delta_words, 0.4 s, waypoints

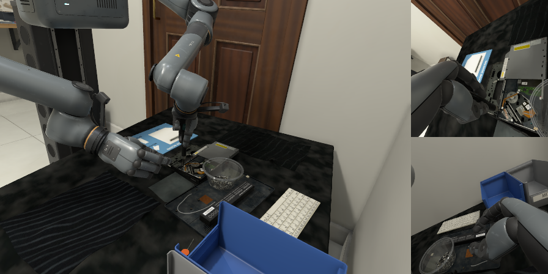R -83 318 511, 72 50 48, 55 -1 -83, 8, tips 17 29 123, 25 64 125, 6 44 75, -13 40 67. L -37 345 676, -7 100 3, 16 4 -99, 8, tips 16 -34 123, 24 -58 124, 6 -59 124, -14 -43 56. Base. Camera 960, 3 44 90, 100 -7 0

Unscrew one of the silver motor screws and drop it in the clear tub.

R right 0 tipaway 0 open 1t500500500i500500500m500500500r500500500 L down 1 away 4 ccw 39 close 8t506464482i498520490m500519490r500500500
